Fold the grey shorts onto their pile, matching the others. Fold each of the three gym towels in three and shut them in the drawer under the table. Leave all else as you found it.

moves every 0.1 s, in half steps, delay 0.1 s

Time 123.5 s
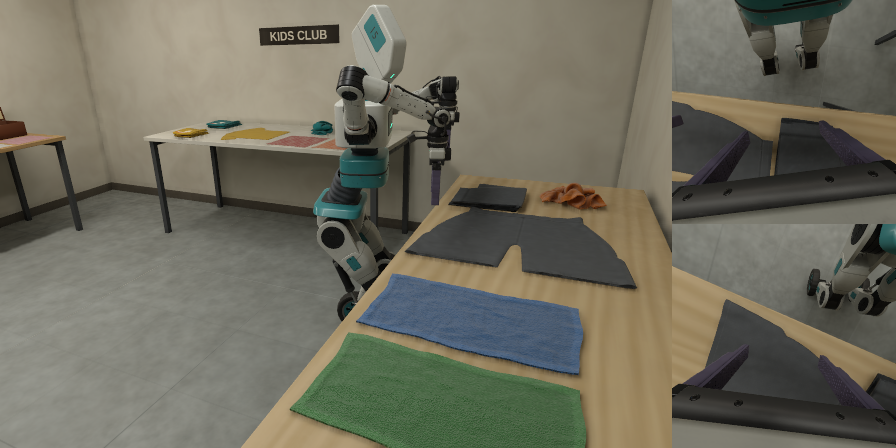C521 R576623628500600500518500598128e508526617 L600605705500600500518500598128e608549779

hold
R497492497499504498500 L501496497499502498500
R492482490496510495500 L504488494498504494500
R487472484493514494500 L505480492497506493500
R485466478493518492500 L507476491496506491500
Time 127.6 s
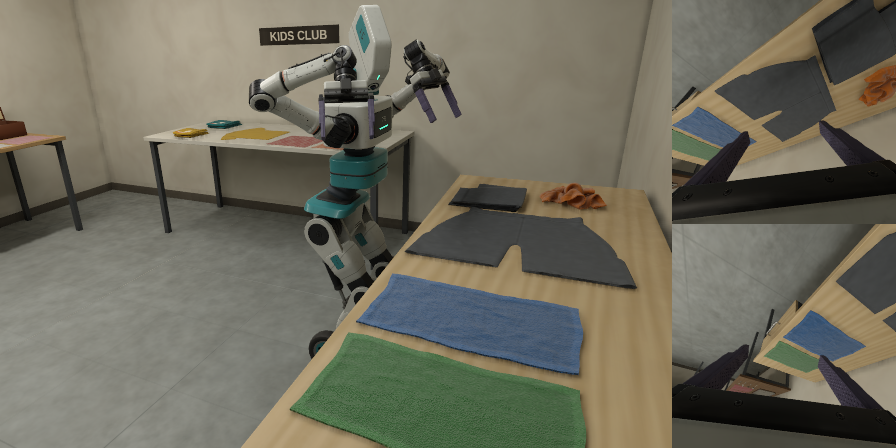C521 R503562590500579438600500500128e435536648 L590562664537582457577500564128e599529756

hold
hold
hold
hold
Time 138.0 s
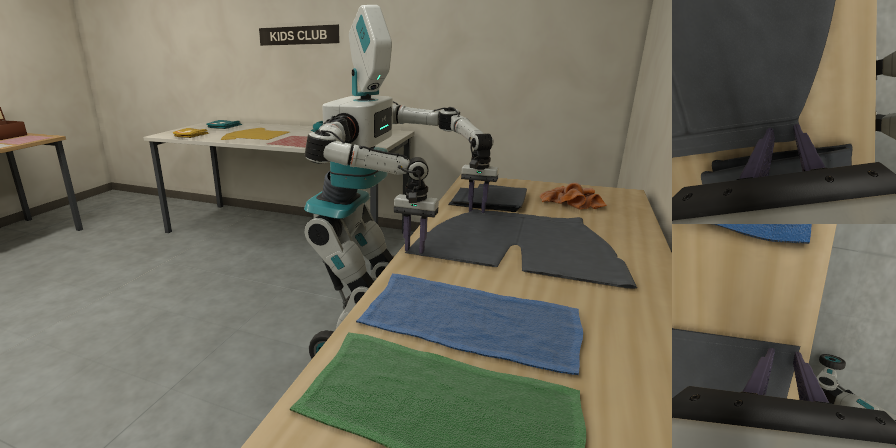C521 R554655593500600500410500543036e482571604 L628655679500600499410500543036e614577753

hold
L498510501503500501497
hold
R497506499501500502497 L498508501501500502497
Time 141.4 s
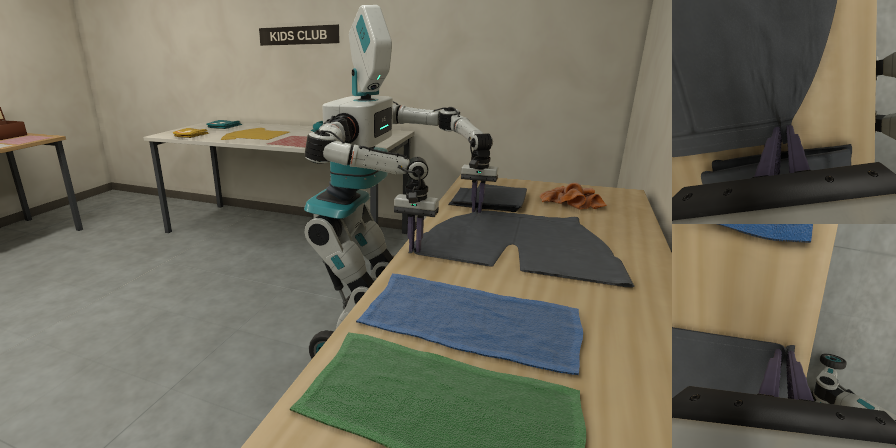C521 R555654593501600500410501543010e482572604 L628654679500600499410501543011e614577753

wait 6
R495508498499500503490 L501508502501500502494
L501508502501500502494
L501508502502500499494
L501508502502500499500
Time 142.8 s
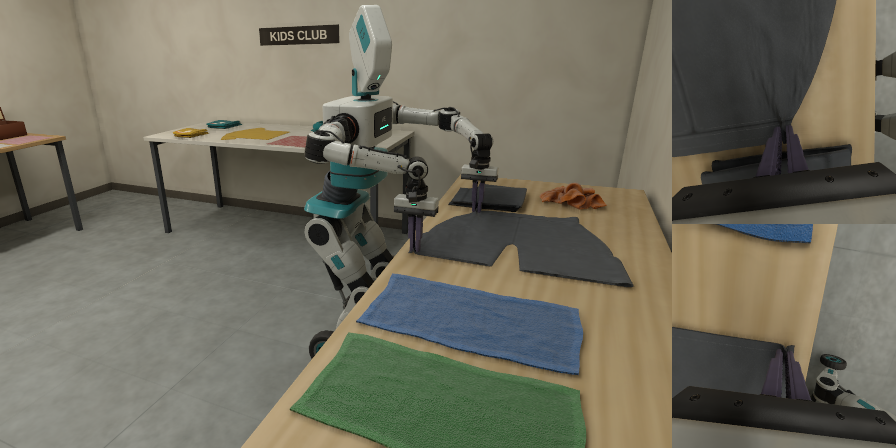C521 R555654593501600500409501543006e482572604 L628654679500600499410500543009e614577753

R492496501 L497496503
R490492502 L495494504
R490492502 L491492505
R491492504 L491492505
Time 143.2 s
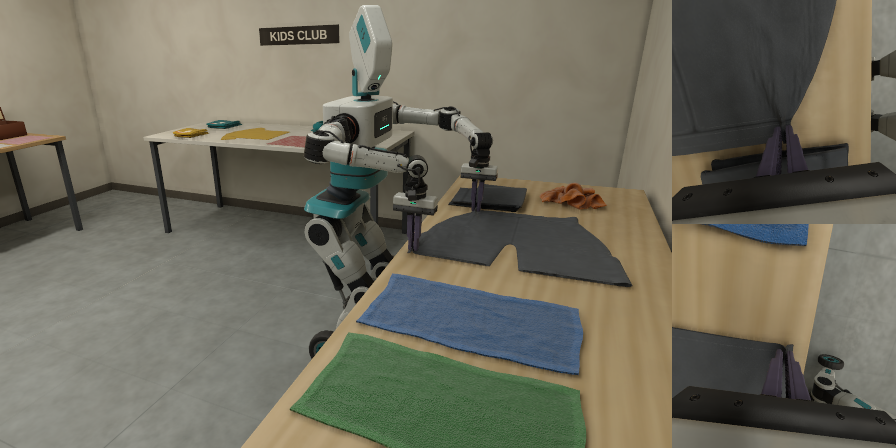C521 R553653593499600500409499543006e481572604 L627653679500600500410500543008e614577753

R489496504 L490496506
R485498506 L488498507
R483498507 L486498508
R481498507 L482498509
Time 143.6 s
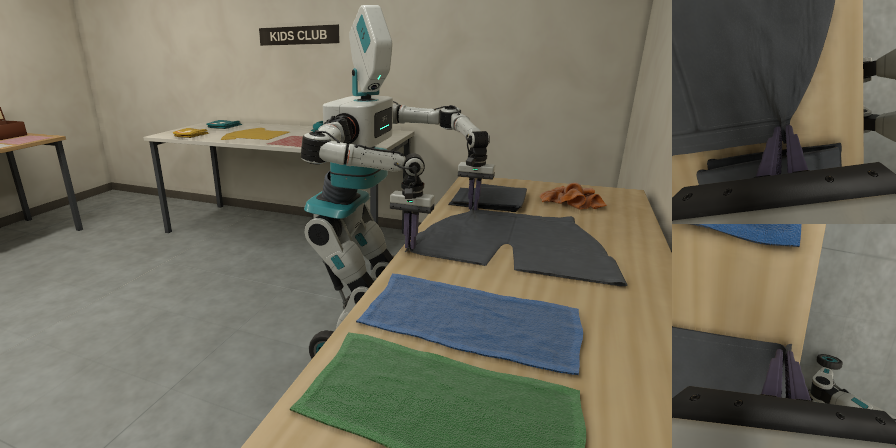C521 R550652595499600500409499542006e477572605 L624652681500600500409500543008e615576755

R478500509 L478498511
R474500510 L476498511
R470498512 L473498513
R468498512 L469500514
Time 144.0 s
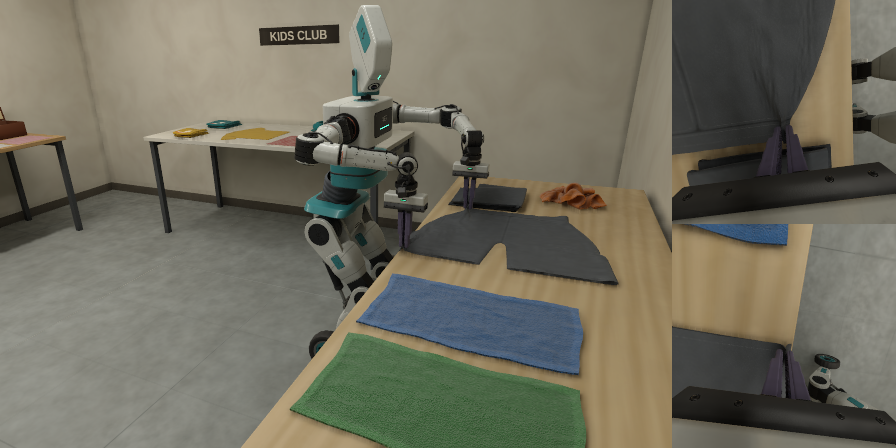C521 R546652596499600500410499543006e473573606 L619652683500600500410500543008e616575757

R465500514 L465500516
R463500514 L463500514
R459500516 L459498516
R457500517 L457498517
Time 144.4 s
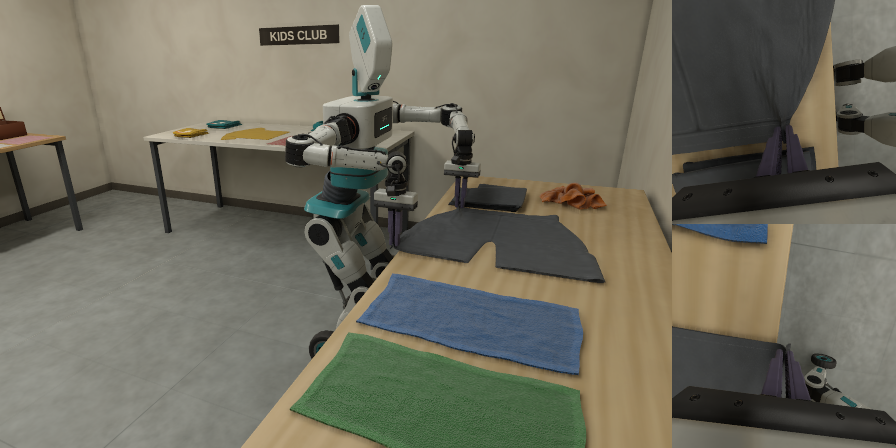C521 R537651600499600500410499543006e463575610 L610652686500600500410500543008e618574761

R453500518 L454500520
R452498519 L452500519
R452498519 L452500519
R450500520e452520531 L452500519
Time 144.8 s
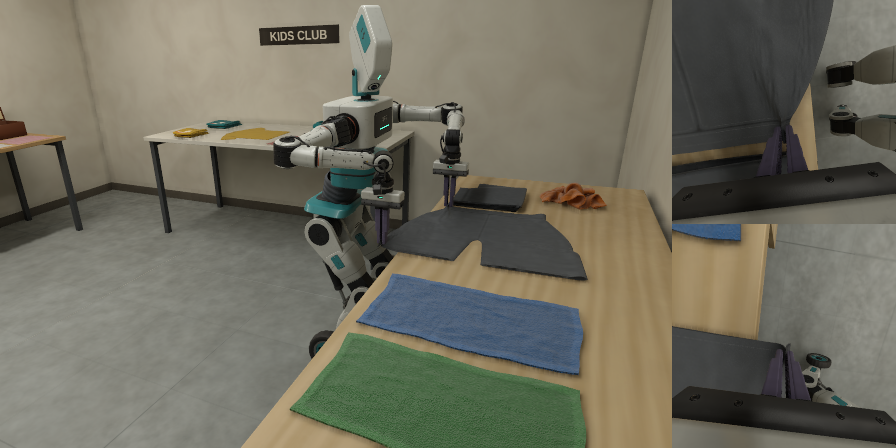C521 R527651604499600499409500543006e453578615 L600651691500600500410500543008e619573763

R450500520 L450500520
R452500519 L450498520
R450500520 L452498521
R452500519 L454500520
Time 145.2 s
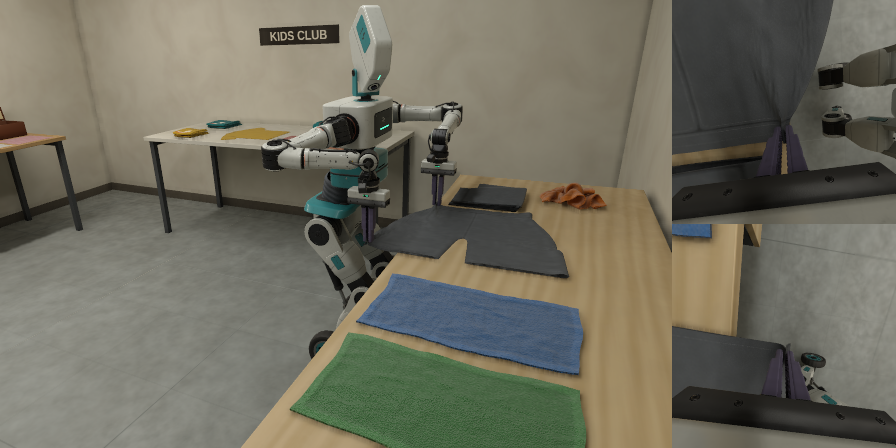C521 R517651608499600500410499543006e445581621 L591651694500600500410500543008e619573763

R453500516e460516541 L455500517
R456500515 L457500517
R461500515 L459500516
R463502514 L463502514
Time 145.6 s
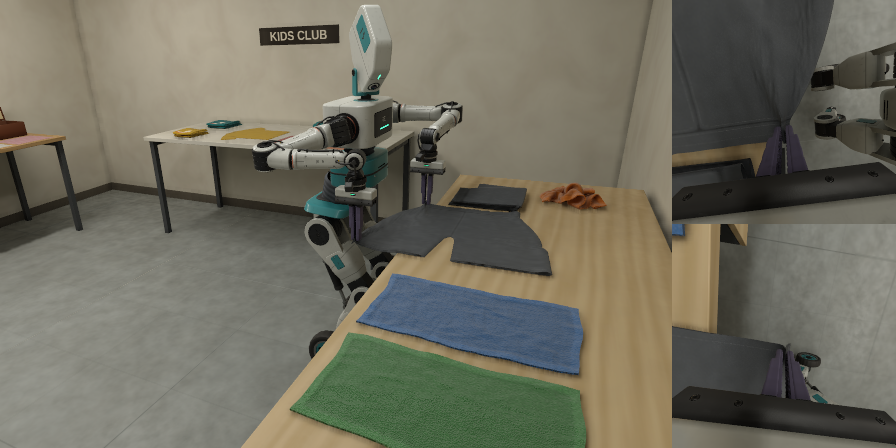C521 R506651612499600500409499542006e434584632 L580651699500600500410500543008e619573763

R468500510 L468500512
R474500510 L474500510
R483500507 L485500506
L495500504
